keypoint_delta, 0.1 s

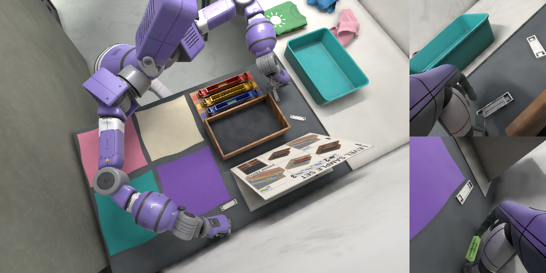R 96 917 -88, 20 86 -46, 92 0 40, 35, tips 15 13 124, 15 81 125, 7 44 74, -10 40 66. L 381 910 557, 0 100 0, -98 0 -21, 17, tips 17 -25 106, 17 -69 108, 6 -44 75, -10 -40 67. Base. Camera 933, 4 95 32, 100 -4 0

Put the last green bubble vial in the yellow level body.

R500500500t500500500i500500500m500500500r500500500 L500501499496500500505499502t500501500i500500500m500500500r500500500
